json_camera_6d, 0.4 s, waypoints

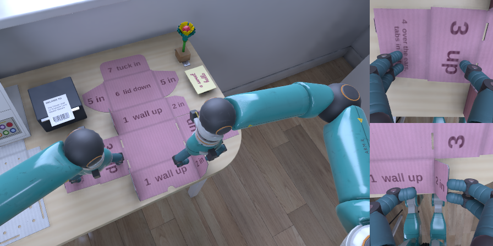R 29 97 740, -15 47 87, 91 -27 30, 44, tips 0 -31 130, 12 30 129, -12 30 129. L -234 122 734, -19 32 93, 92 -28 28, 94, tips 0 56 145, 12 -54 147, -12 -55 147. Base. Camera 746, 11 -46 -88
{"right": {"position": [0.029, 0.097, 0.740], "rotation": [-0.380, -0.838, 0.392, 0.913, -0.272, 0.304], "gripper": 0.044, "thumb": [0.000, -0.031, 0.130], "index": [0.012, 0.030, 0.129], "middle": [-0.012, 0.030, 0.129]}, "left": {"position": [-0.234, 0.122, 0.734], "rotation": [-0.353, -0.904, 0.242, 0.916, -0.281, 0.285], "gripper": 0.094, "thumb": [0.000, 0.056, 0.145], "index": [0.012, -0.054, 0.147], "middle": [-0.012, -0.055, 0.147]}, "base": [0.000, 0.000, 0.000]}

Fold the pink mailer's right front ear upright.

{"right": {"position": [0.020, 0.094, 0.729], "rotation": [-0.383, -0.837, 0.391, 0.910, -0.270, 0.314], "gripper": 0.041, "thumb": [0.000, -0.032, 0.130], "index": [0.012, 0.028, 0.130], "middle": [-0.012, 0.028, 0.130]}, "left": {"position": [-0.237, 0.130, 0.749], "rotation": [-0.352, -0.902, 0.249, 0.916, -0.277, 0.291], "gripper": 0.099, "thumb": [0.000, 0.064, 0.145], "index": [0.012, -0.055, 0.147], "middle": [-0.012, -0.053, 0.148]}, "base": [0.001, 0.000, 0.000]}
